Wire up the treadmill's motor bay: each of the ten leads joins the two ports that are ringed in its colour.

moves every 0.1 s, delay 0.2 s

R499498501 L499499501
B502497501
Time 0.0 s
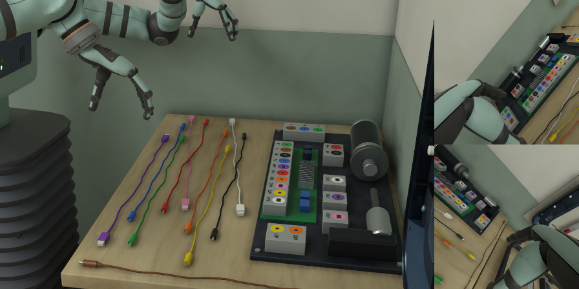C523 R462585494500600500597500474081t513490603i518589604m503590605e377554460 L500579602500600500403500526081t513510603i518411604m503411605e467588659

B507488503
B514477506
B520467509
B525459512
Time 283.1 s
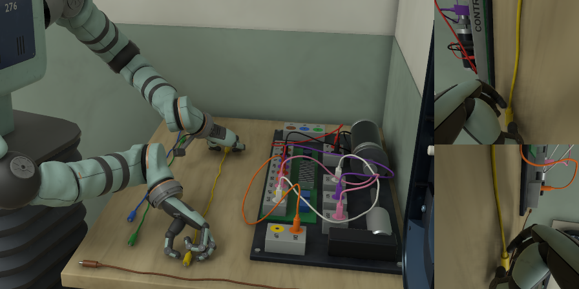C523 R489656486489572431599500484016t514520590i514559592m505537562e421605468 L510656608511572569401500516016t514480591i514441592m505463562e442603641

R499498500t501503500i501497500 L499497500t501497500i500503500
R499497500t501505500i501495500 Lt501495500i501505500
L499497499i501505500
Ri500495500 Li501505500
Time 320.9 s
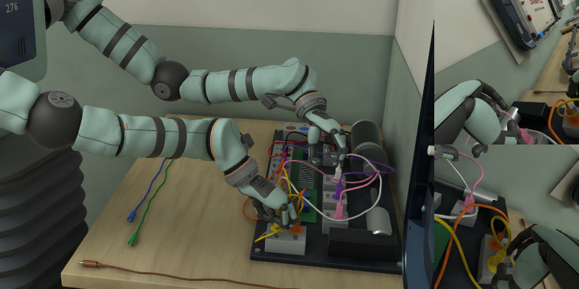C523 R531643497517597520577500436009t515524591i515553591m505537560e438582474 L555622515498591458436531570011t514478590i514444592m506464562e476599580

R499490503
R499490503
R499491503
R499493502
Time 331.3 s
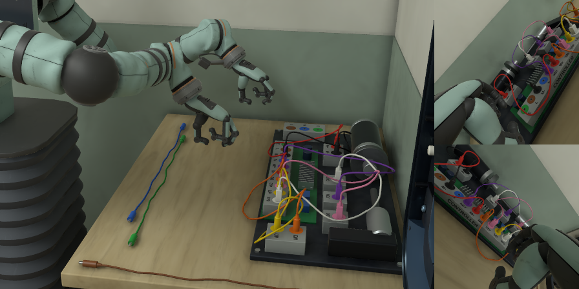C523 R499625541500600492596497471015t514520591i515559592m506536562e451567482 L525625608514599495410515541016t514480590i514441592m506464562e435615644

R466511486493498502500 L463514530509495501500
R467511487493498502500 L463513530509495501500
R468511487493498503500 L463511531509495500500
R468512486493499503500 L463511531510495500500
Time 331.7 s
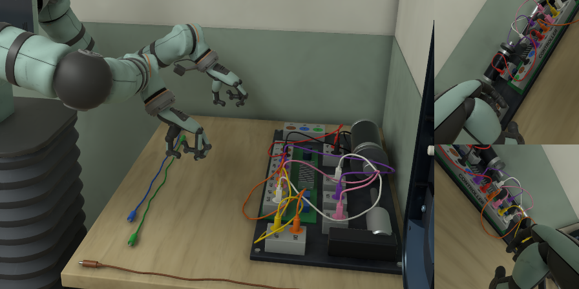C523 R484630535498598481597497474015t514520591i515559592m506536562e449568478 L509631622514599509407510535016t514480590i514441592m506464562e419619651

R468513487493498503500 L464511530510494501500
R469514488493498503500 L464512530510494501500
R470515488491498503500 L464514529512493501500
R471517488490497503500 L466516527513492500500
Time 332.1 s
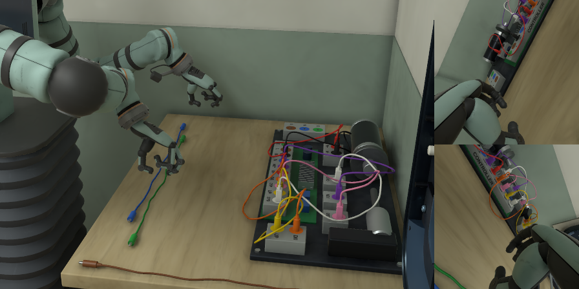C523 R471636529495596471597498478015t514520591i515559592m506536562e448570476 L493636636513596524404505528016t514480590i514441592m506464562e402620657

R477518491490497504500 L474517521514492500500
R483517494489497504500 L482517514514492501500
R491510497493498502500 L491510506509495501500
R497503499498499501500 L497502501503498500500
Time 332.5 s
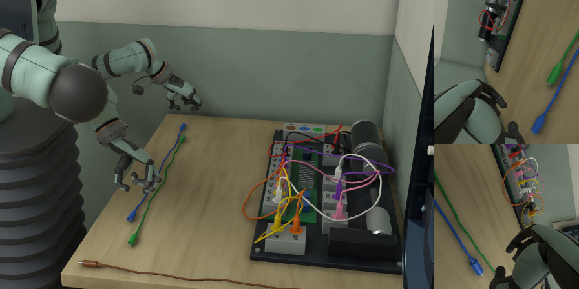C523 R461644525493589456598500482015t514520591i515559592m506536562e448574481 L481644646508589544401501517016t514480590i514441592m506464562e389621657

hold
hold
R499505500492500501500 L499506499508500499500
R499513501485500502500 L499514499516500498500
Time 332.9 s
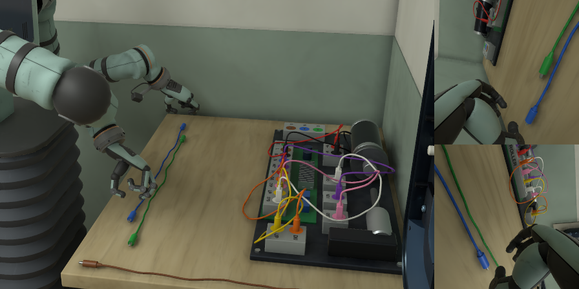C523 R460645525492588454599500483015t514520591i515559592m506536562e449574481 L481645647507588546401500515016t514480590i514441592m506464562e388621656

R499515502482500503500e510500542 L499517498518501497500
R499515501483501503500e508498542 L498516498517501497500
R500513501490501502500 L498514499510501498500
R499510500497500501500 L499510499
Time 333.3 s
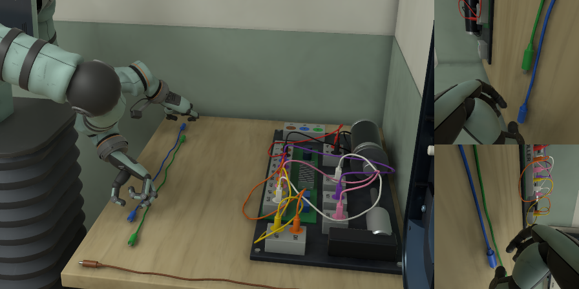C523 R460652524489574434598500483015t514520591i515559592m506536562e452575497 L481651647510574567401500516016t514480590i514441592m506464562e387622654

R498508499 L498507499
R498505498 L498505499
R499503499 L499502499
Ri499500500
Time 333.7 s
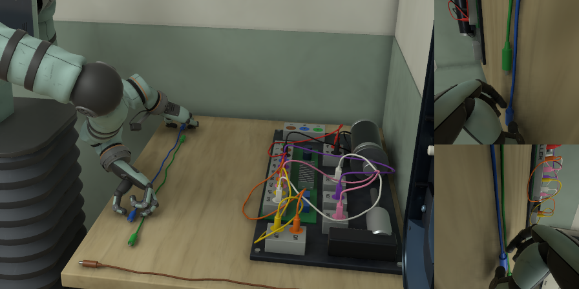C523 R460655524488572432598500483016t514520591i514559592m506536562e451578499 L480656647511572569401500516016t514480590i514441592m506464562e387622654

hold
R499500499500500500500
hold
Lt500500501
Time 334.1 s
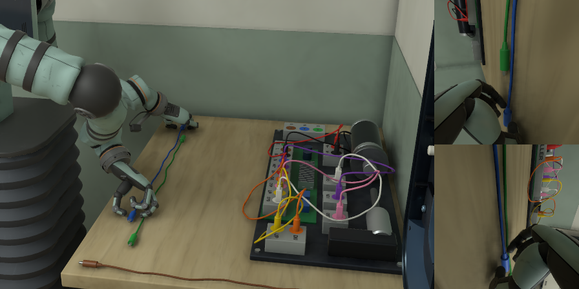C523 R460656525488572432599499483016t514520591i514559591m506536562e451579499 L480656647511572569401500516016t514480590i514441592m506464562e387622654

Rt500503500i500497500 Lt500497501i500503500
R499499499t501505500i501495500 L500498500t500495500i500505500
R499498499 L500497500
R498498499i500495500 Lt501497500i501505500
Rt500502500i501495500 Lt501498500i501505500
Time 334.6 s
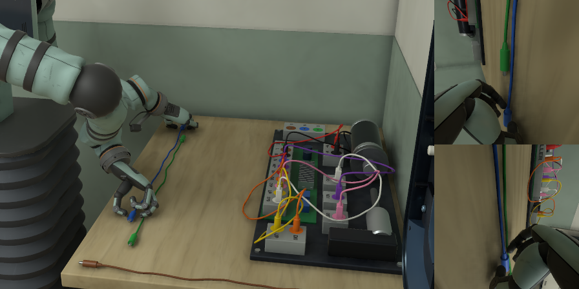C523 R460655524489572432599499483012t514523591i514558592m506536562e451578500 L481656647511572568401500516011t514478591i514444592m506464562e387622654

Ri501495500 Li501505500
Rt500502500i501495500 Lt500498500i500505500
Rt500502500i501495500 Lt500497500i500505500
Rt500503500i501494500 Lt500497500i500505500
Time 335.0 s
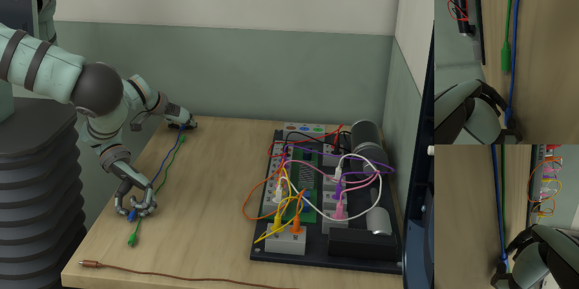C523 R460655524488572432599500483007t515525591i515553592m506536562e451578500 L481655647511572568401500516006t515475591i515449592m506464562e387622654

Ri501494500 Lt500499498i501503498
Rt500503500i501494499 Lt501491495i502509494m500500498
R498496499501500500500t500503498i501494497 L499495498t502485491i503514489m500500497
R500481499504501499500t501511494i502487492m500500498e507479497 L500479494497499500500t502482491i503516489
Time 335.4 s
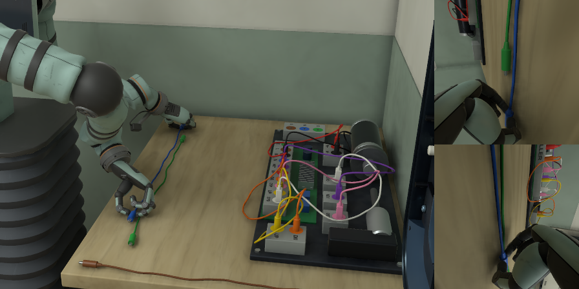C523 R460655524488572432599500483003t515527591i515550593m506536562e451578500 L481655647511572568401500516003t515474590i515453592m506464562e387622654

R504464498507502497500t502518489i504482487m500500497e512460494 L502462488493498499500t502481490i503517488m500500497
R506458497510502495500t502519488i503481486e509459484 L504458481489498499500i503518488m500500497
R508461496514503494500m500500497 L505460476485497499500
R511465496516504494500m500500497 L506463471483496499500m500500497
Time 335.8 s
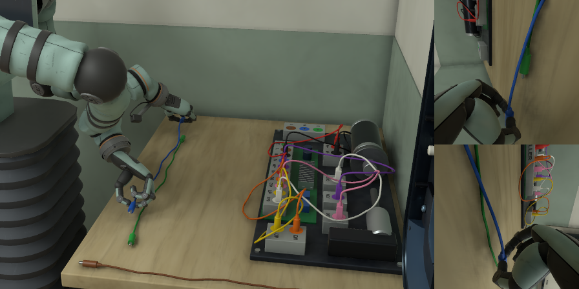C523 R461645524490577438598498481001t515528591i516548593m506536560e454565496 L482645643511577563401502515002t515473590i516453592m506464559e390624649

R512467496516504494500 L507466467483496499500e528508472
R512470496516504493500m500500497 L508468466483496499500e533502485
R513472496516504493500e488494464 L508470467483496499500t503481488i504518486m500500498e534500487
R512474496516504493500e486498464 L507473469482497499500e531499485
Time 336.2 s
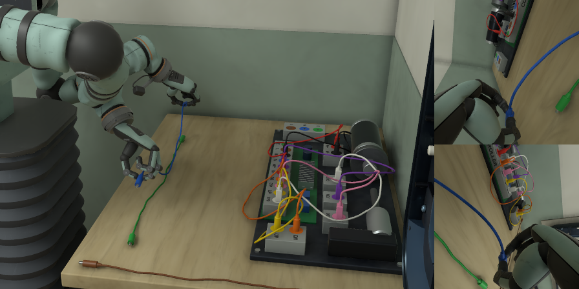C523 R467631524495591459597494475001t514528591i516548593m506536557e453555481 L485630630509590542401506508002t514473591i516453593m506464555e401628637

R510476496516504493500m500501498e486497468 L506476471482497499500e526498485
R509477496515503493500e485497472 L505479476483496499500m500499499e521498486
R507481497514503493500e486498475 L503483483484496500500e515498490
R503489498509502496500 L501490491490498500500
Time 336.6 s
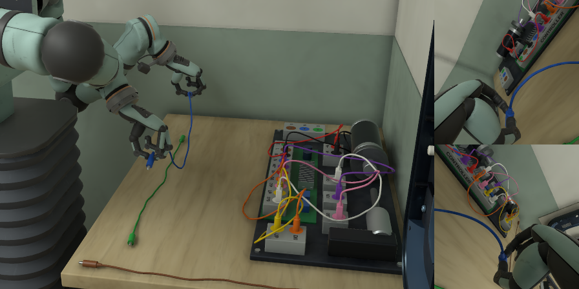C523 R472620523503598482594492468001t514529591i516548593m506537554e446553467 L488620616509598517400509501002t515473591i515453592m506464554e413627631

hold
hold
L499499501
R499498501
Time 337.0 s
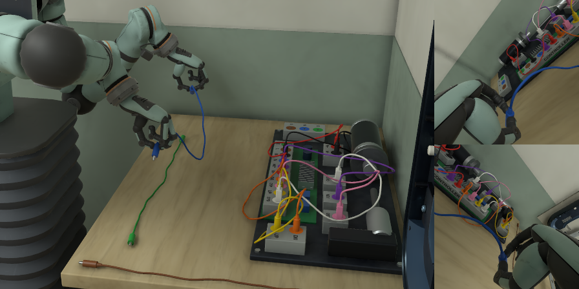C523 R474617522507599493593491465002t514529591i516548593m506537553e444553463 L489617612509599505400509497002t515473591i515453592m506463553e415627629

hold
hold
hold
R499499500 L499499501499500500500
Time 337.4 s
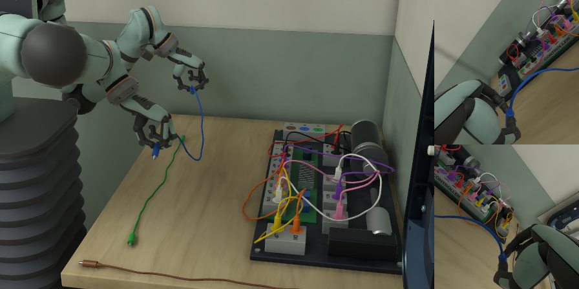C523 R474616523507599492593491465002t514529591i516548593m506537553e444553463 L489617612509599506400509497002t515473591i515453592m506463553e414627629

hold
hold
hold
B502501505
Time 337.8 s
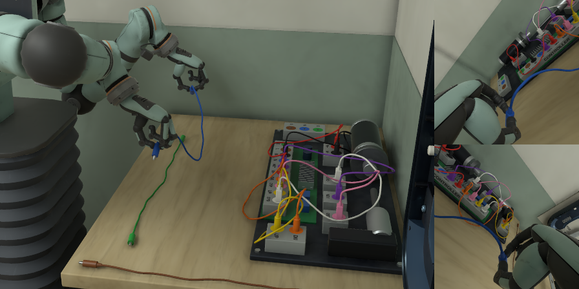C523 R474617523507599492593491465002t514529591i516548593m506537553e444553463 L489617612509600505400509497002t515473591i515453592m506463553e414627630

B509505518
B519510535
R503500502500500500500 L504501502500500500500 B527514550
B531516558
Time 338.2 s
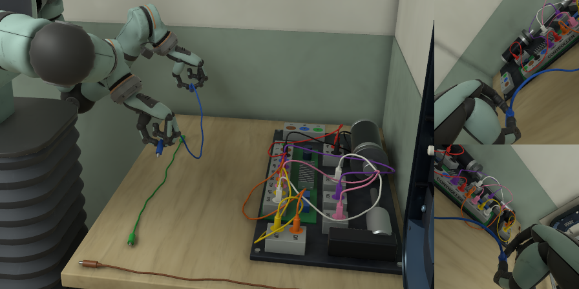C523 R479616528508599493595490470002t514529591i516548593m506537553e454553468 L489616619509599506401509492002t515473591i515453592m506463553e415627633

B531516559
B527514552
B520511539
B511506521
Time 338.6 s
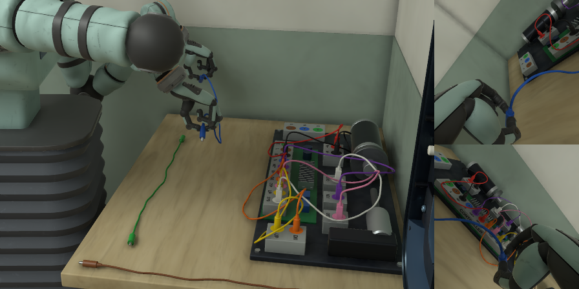C523 R500617552508600494599491486002t514529591i516548593m506537553e483553487 L495618643507600507404508475002t515473591i515453592m506463553e417627643

hold
L496496496
hold
hold
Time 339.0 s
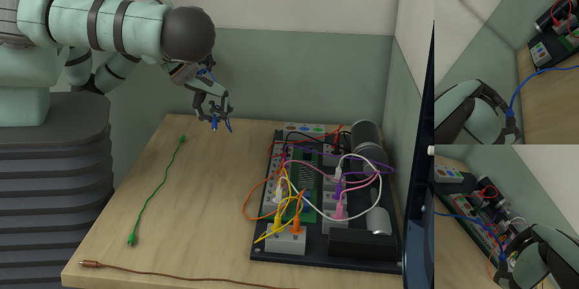C523 R501616557509599495599490490002t514529591i516548593m506537553e489553492 L493617648508599507405509471002t515473591i515453592m506463553e416627645

hold
hold
hold
hold
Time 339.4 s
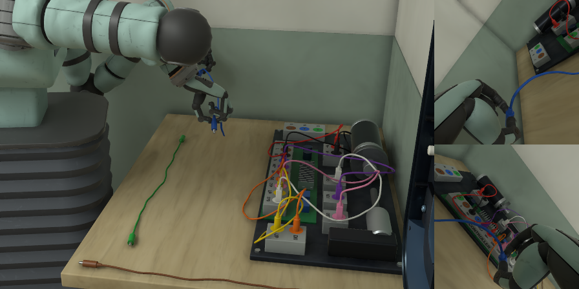C523 R502617557509599495599491490002t514529591i516548593m506537553e488553492 L494617648507599507405509471002t515473591i515453592m506463553e417627645

hold
hold
hold
hold
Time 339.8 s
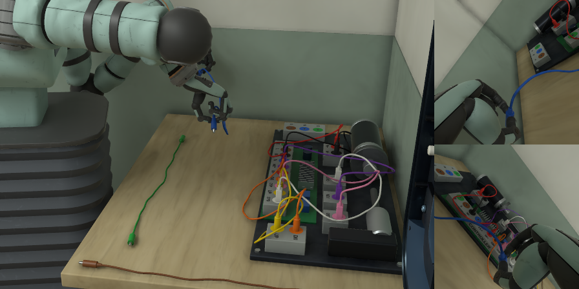C523 R502616557509599495599491490002t514529591i516548593m506537553e488553492 L493617648507599507405509471002t515473591i515453592m506463553e417627645

hold
R501496500506497501500 L503495495503507498500e500497517
R505494500512495502500 L508492489507513495500e501494527
R510495502515494503500 L516492482508515494500e508493523
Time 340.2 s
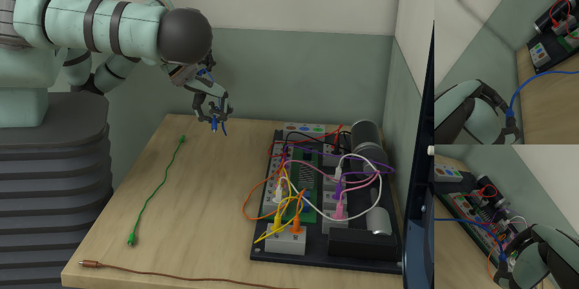C523 R503616558508600498599492491002t514529591i516548593m506537553e488554489 L494616647509599509404511476002t515473591i515453592m506463553e417626648

R515497504515493503500 L524493474508515494500e517492516
R520499505515493502500 L531494468508515495500
R523500507515493502500 L535496465507515495500
R526500509515493502500 L536497464507514495500
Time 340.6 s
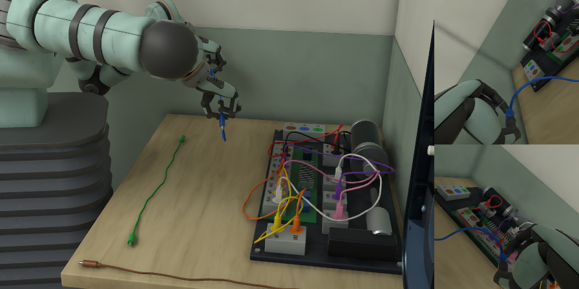C523 R509615560503598520600497500002t514529591i516548593m506537553e482557478 L505614637519596518402520499002t515473591i515453592m506463553e424623655

R527499510515494502500 L536497464506513495500
R529497511515494502500 L536497464506513495500
R530495511515493502500 L537498464506513495500
R529495511515493502500 L537499464505513495500
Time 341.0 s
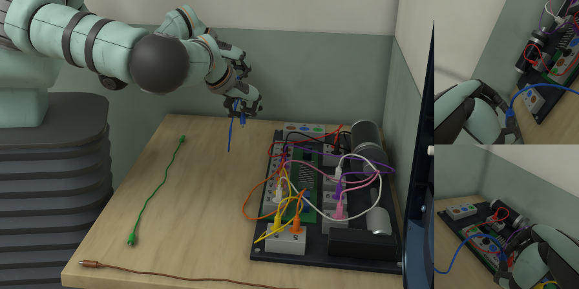C523 R521615565496591541600500510002t514529591i516548593m506537553e480560474 L522613622530593524405525521002t515473591i515453592m506463553e437617654

R529498511515494503500e504502507 L536499464505513494500
R527507511515494503500e507504513 L536500464506514494500
R524515510515494502500 L534501466507515495500
R518520508513495502500 L527501473506513495500
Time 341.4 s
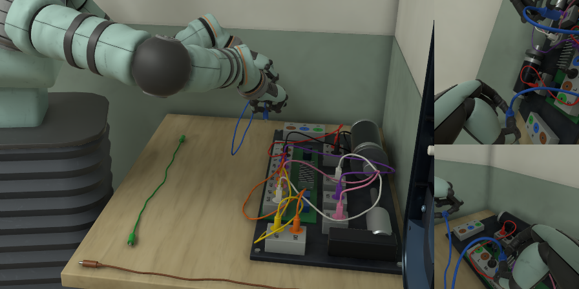C523 R533616571487580559598502520002t514529591i516548593m506537553e481561477 L539614606541588526413528541002t515473591i515453592m506463553e451609651

R514521505510496501500e509506519 L519501481504510496500
R512520504508497500500e500530512 L515501485504509496500
R510525504506498500500 L513502486505511496500
R507535504 L510504488506514495500
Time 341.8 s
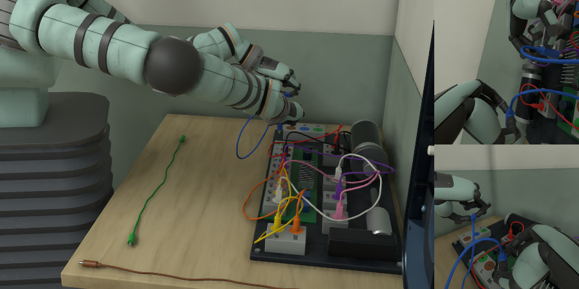C523 R541625574480569570596500527002t514529591i516548593m506537553e483567484 L549615596550583526423529557002t515473591i515453592m506463553e458602649

R504531502501500500500 L507504492505512496500
R500515502 L502501497502506498500
hold
R498499501
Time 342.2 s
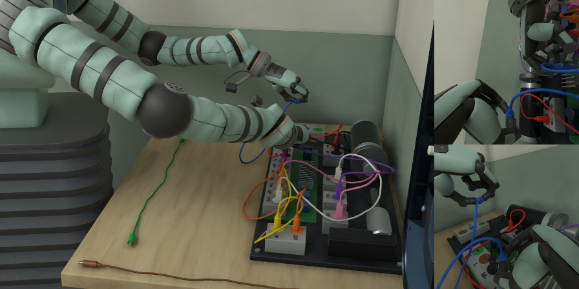C523 R543636574479566572596500528002t514529591i516548593m506537553e479584488 L553617593558578523434528570002t515473591i515453592m506463553e461599650

hold
hold
R498503500498500501500
R497506500496500502500
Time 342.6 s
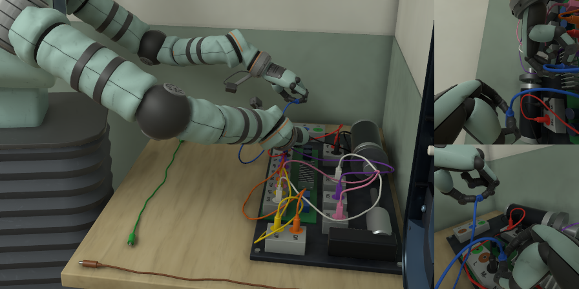C523 R543636574479567572596500528002t514529591i516548593m506537553e479584489 L553617593558578523434528570002t515473591i515453592m506463553e461599650

R497506500
R498505500
R498504500
R498503499500500500500
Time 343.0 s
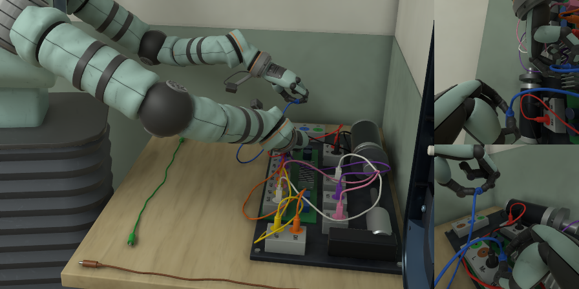C523 R543639574478569569596503528002t514529591i516548593m506538553e480583490 L553617593558578523434528570002t515473591i515453592m506463553e461599650

R498502499
R497502500500500500500
hold
hold
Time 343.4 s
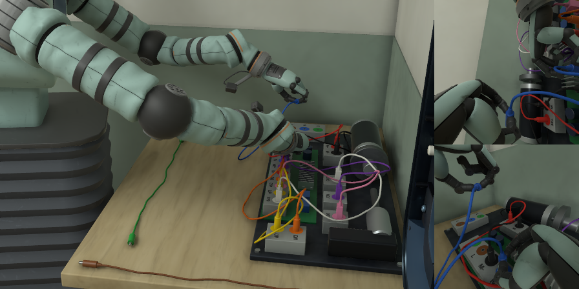C523 R543641574477569569596503528002t514529591i516548593m506538553e480585491 L553617593558578523434528570002t515473591i515453592m506463553e461599650

hold
R498502500502500499500t505526481i506474477
R498504500503500499500t506528478i507473474
R498505500t505529477i507472473
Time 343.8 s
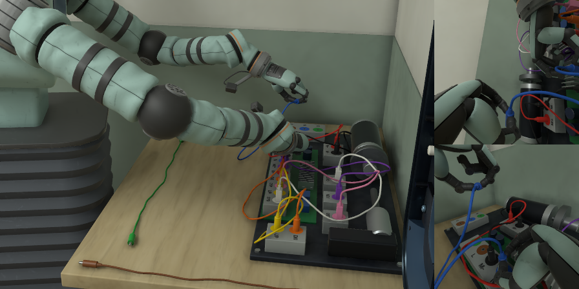C523 R543641574478568569596502529002t514529591i516548593m506538553e479586491 L553617593558578523434528570002t515473591i515453592m506463553e461599650

R498505500
R497505500
Rt505529476
L500499500
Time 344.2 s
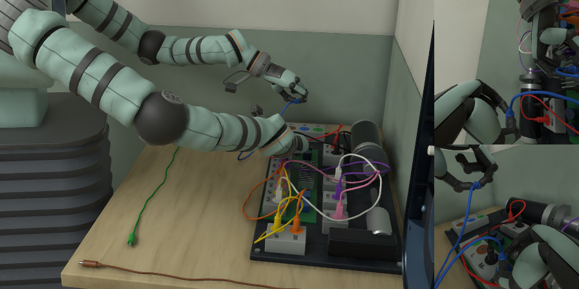C523 R543641574478567570596501529002t515529591i515548593m506538553e478588491 L553617593558578523434528570002t515473591i515453592m506463553e461599650

hold
hold
hold
hold
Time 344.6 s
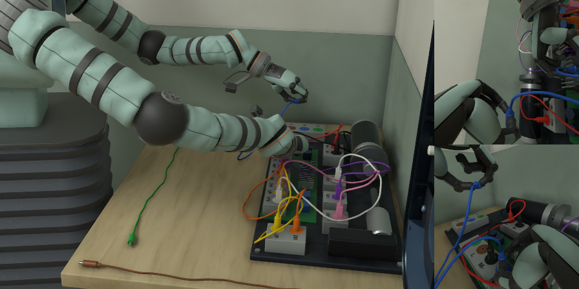C523 R543642574478567570596501529002t515529591i515549593m506538553e478588491 L553617593558578523434528570002t515473591i515453592m506463553e461599650

Lt502481489i505518485
hold
R498504501t505528477i507472473
R498501501t503522485i505478482m500499502
